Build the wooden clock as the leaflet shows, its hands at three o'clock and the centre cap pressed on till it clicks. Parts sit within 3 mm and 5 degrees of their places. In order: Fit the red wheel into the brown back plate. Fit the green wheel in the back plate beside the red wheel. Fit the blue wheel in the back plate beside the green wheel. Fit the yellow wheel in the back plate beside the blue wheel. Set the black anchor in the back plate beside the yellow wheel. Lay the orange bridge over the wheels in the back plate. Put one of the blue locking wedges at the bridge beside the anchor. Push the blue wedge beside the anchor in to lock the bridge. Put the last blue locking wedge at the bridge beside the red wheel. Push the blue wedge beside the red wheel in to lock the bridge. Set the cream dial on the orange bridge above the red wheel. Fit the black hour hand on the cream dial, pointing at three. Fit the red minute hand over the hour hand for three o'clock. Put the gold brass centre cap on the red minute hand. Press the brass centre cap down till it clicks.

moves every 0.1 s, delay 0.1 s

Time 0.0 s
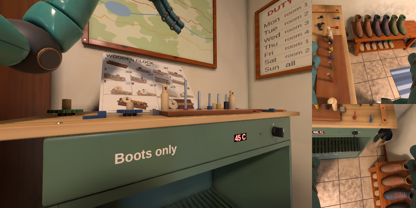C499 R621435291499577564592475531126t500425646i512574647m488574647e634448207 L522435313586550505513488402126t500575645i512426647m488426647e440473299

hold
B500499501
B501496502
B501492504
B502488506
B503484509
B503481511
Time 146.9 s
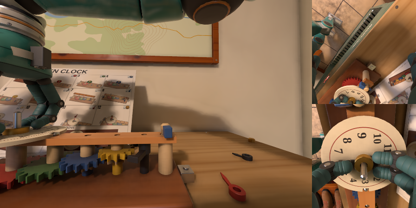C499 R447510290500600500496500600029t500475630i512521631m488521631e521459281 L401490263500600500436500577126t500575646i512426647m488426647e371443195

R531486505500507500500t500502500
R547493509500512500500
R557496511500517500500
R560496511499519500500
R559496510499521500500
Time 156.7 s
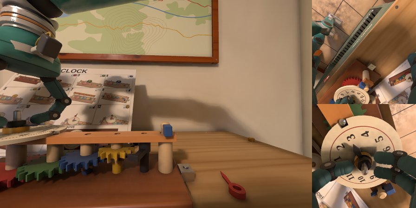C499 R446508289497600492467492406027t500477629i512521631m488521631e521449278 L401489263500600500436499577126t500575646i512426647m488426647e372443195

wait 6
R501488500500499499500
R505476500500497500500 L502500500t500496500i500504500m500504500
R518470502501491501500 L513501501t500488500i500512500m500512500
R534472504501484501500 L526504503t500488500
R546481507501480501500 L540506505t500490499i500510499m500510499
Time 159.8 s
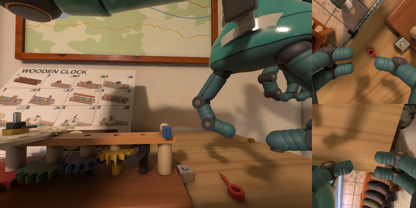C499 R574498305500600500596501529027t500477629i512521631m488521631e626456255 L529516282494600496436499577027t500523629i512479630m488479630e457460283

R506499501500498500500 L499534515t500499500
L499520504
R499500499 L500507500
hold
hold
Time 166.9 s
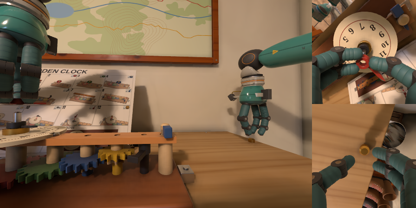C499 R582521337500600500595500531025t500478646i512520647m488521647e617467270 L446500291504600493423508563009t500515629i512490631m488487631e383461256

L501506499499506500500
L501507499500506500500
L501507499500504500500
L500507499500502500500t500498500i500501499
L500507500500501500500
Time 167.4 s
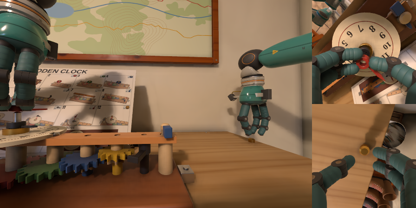C499 R582521337500600500595500531025t500478646i512521647m488521647e617467270 L446504290504600492428508569010t500515629i512490631m488487631e383462256

L500505500
hold
L500500500
hold
L500500500
L500503500
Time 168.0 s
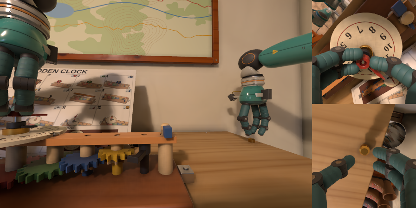C499 R582521337500600500595500531025t500478646i512521647m488521647e617467270 L446505290504600492428508569010t500515630i512491630m488487631e382463256

L500505500
L500506500
L500504500
L500502500
hold
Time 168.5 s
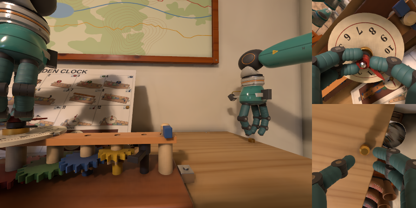C499 R582521337500600500595500531025t500478646i512521647m488521647e617467270 L446507290504600492428508569010t500515630i512491630m488487630e382464256

hold
Lt500499500m500503499
Lt500500501m500501500
Lt500502500i500498500m500498500
Lt500503500i500497500m500497500
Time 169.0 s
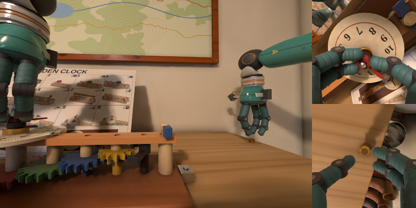C499 R582521337500600500595500531025t500478646i512521647m488521647e617467270 L446507290504600492428508569011t500516630i512490630m488486631e382464256

Lt500504499i500495500m500496500
Lt500507499i500490500m500493500
Lt500504500i500491500
Lm500496500
hold
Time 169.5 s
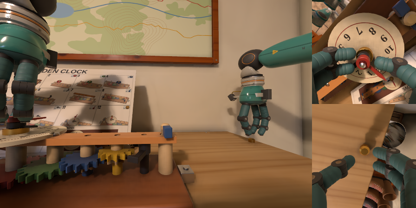C499 R582521337500600500595500531025t500478646i512521647m488521647e617467270 L446507290504600492428508569026t500523630i512480630m488479631e382464256

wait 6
L500499500
hold
hold
hold
L501503500504507502500
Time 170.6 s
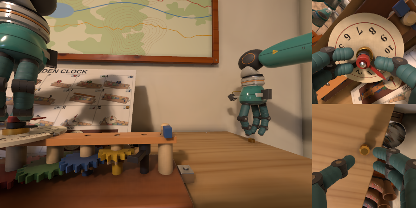C499 R582521337500600500595500531025t500478646i512521647m488521647e617467270 L446507290504600492428508569027t500523630i512479630m488478631e382464256

L502505500508513504500
L502503500506514502500
L501501500502512500500
L499500500500510500500
L499500500500508500500
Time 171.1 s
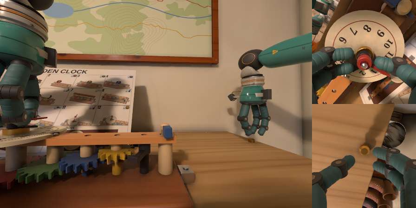C499 R582521337500600500595500531025t500478646i512521647m488521647e617467270 L447508290500600499445500584027t500523630i512479630m488478631e382465257

L500500500500505500500
hold
hold
hold
R498508502 L500500500500494500500
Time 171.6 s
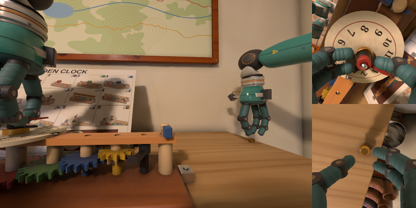C499 R582521337500600500595500531025t500478646i512521647m488521647e617467270 L447508290500600499449500586027t500523630i512479630m488478631e382465257

R497516504 L500498500500489500500
R498517503 L499489500501489499500e499491496
R499511501 L496480499501490498500e496488492
R500505499 L488480495502481495500e487488479
L480485492503470491500
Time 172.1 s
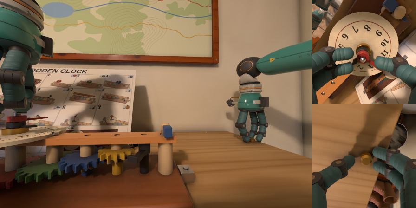C499 R581527338500600500595500531025t500478646i512521647m488521647e616470271 L444502290503600501430501571027t500523630i512479630m488478631e380460252

R500502500 L477489491503464488500
L478494491502462487500
Rt500499500 L480496492500462487500
L480496492498463486500
L480496493497464485500
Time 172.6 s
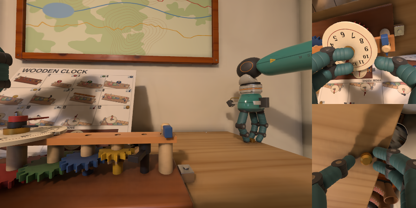C499 R581527338500600500595500531025t500478645i512521647m488521647e616470272 L433498286523597513403521509027t500523630i512479630m488478631e368457226

L482496493496464484500
L482496493494464483500
Rm500501500 L482496493493465482500
L482497493492466481500
Ri500501500 L482497493491467481500
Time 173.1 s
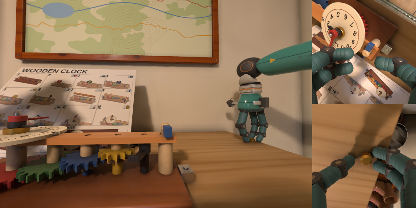C499 R581527338500600500595500531025t500478645i512521647m488521646e616470272 L423495282541588524430547446027t500523630i512479630m488478631e368450200

L482496494489468480500e507493466
L482496494488469479500
L482496493487470478500
L481496493485471478500
L480496493484472477500
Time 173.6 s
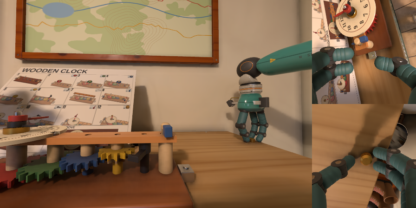C499 R581527338500600500595500531026t500478645i512521646m488521646e616470272 L413493278557575533494544411027t500523630i512479630m488478631e372446184

L479496493483473477500e504503482
L478496492482475477500e499513484
Rt500498501 L478496492483477477500e498518486
L479496492486482481500e498515489
L483497493490489487500e499510493
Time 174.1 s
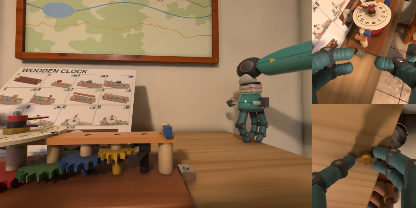C499 R581527338500600500595500531026t500478645i512521646m488521646e616470272 L402490274569560541546507412027t500523630i512479630m488478631e373452176

L491498496494494493500e499505497
Rt500499500
Rt500499500
L500500501
hold
R501500500t500500501
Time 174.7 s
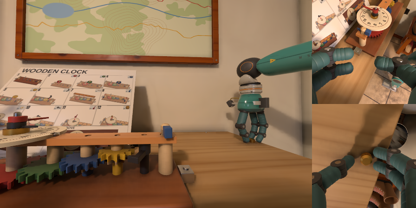C499 R581527338500600500595500531027t500477646i512521647m488521646e616470271 L399490273570558542551499414027t500523630i512479630m488478631e372453175

Rt500504500i500496500m500496500
R501499500t500505500i500495500
Rt500506499i500495500m500495500
Rt500506500i500495500m500495500
Rt500505500i500495500m500495500
Rt500505500i500495500m500495500
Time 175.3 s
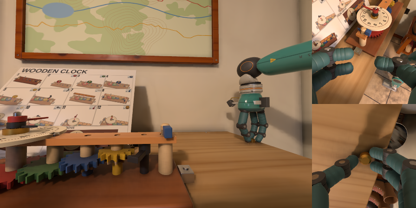C499 R582527338500600500595500531013t500485646i512515647m488515647e616470271 L399490273570558542551500414027t500523630i512479630m488478631e372453175

Rt500505500i500495500m500495500
Rt500501500i500499500m500499500
Rt500504498i500497499m500497499
R500501500t500509496i500494497m500494497
R499500500t500511495i500491496m500492497
R493493497500499500500
R483486494500497500500t500511495
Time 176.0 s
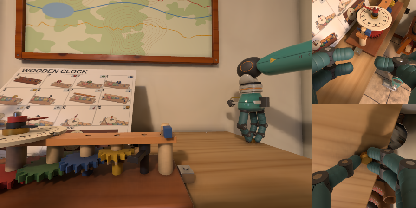C499 R581526337500600500595500531007t500488645i512512646m488512646e616469271 L399490273570558542551500414027t500523630i512479630m488478631e372453175

R468485488500494500500
R454487483500490500500t500510496i500491497m500493497
R446488480500487500500
R445487480499486500500
R445488480499484500500
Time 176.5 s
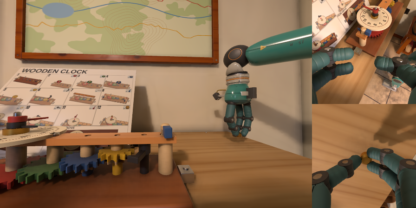C499 R560519329500600500588500547007t500488645i512512647m488511646e610467276 L399490273570558542551500414027t500523630i512479630m488478631e372453175

R444488480500483501500
R444488479500482501500
R444487479500482500500
R444487479500481500500e463491517
R444488479499480500500e461490516
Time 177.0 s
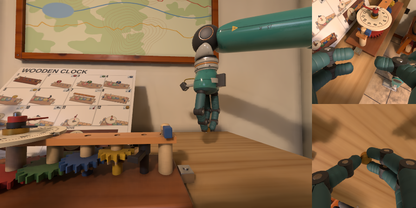C499 R529512318500600500568500573007t500488645i512512647m488511646e593464286 L399490273570558542551500414027t500523630i512479630m488478631e372453175

R444488479499480501500
R444488479500481501500
R445486480501481500500
R445487480500481500500
R444488479499482500500
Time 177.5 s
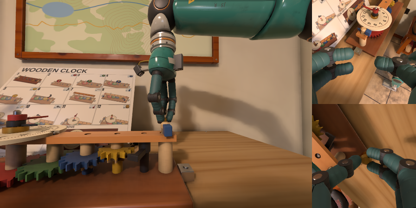C499 R499505307500600500537500593007t500488645i512512647m488511646e568459291 L399489273570558542551500414027t500523630i512479630m488478631e373453175

R443488479500483501500
R445488479500484501500
R445487479500484500500
R446488480500486500500
R449489481501488501500
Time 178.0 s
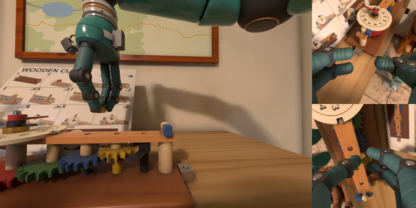C499 R472498296500600499509501600007t500488645i512512647m488511646e544455289 L399489273570558542551500414027t500523630i512479630m488478631e373453175

R459491485501491501500
R471493489500494501500
R485496494
hold
hold
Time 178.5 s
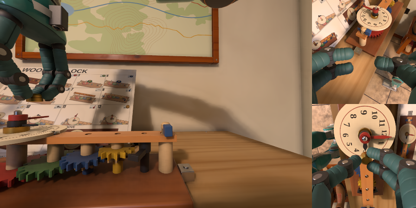C499 R452494289500600499494501600007t500488645i512512647m488511646e525452281 L399489273570558542551500414027t500523630i512479630m488478631e373453175

hold
R491503500499500501500
R483505500498500501500
R485507500
R492509500
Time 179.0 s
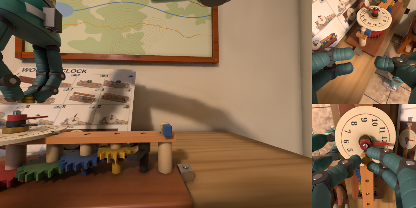C499 R448495289499600498495502600007t500488645i512512647m488511646e520453279 L399489273570558542551500414027t500523630i512479630m488478631e373453175

R497509500
R500507501
R500504500
hold
hold
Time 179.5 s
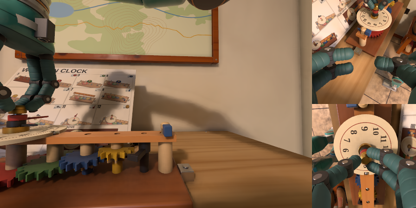C499 R447499289499600498495502600007t500487645i512512647m488511646e520455279 L399489273570558542551500414027t500523630i512479630m488478631e373453175

R500501501499500500500t500505498i500495498m500497499
R500500501t500501500i500499500m500499500
R500500500t500499500i500502500m500502500
Rt500498500i500503500m500503500
Rt500497500i500503500m500503500
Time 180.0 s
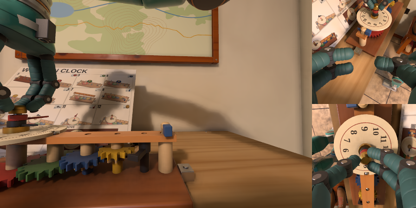C499 R447499289499600497495503600010t500486646i512513647m488512646e520455279 L399489273570558542551500414027t500523630i512479630m488478631e373453175

hold
Ri500502500
Rm500501500
hold
Rm500501501
R500499500
R500498500m500501500
R500498500
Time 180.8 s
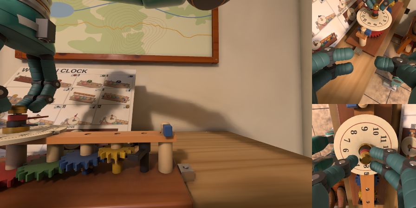C499 R447499289499600497495503600016t500483646i512516647m488516647e520455279 L399489273570558542551500414027t500523630i512479630m488478631e373453175

R500498500
R500498500t500505500i500495500m500496500
Rt500506500m500495500
Rt500506500i500495500
Rt500506500i500494500m500495500
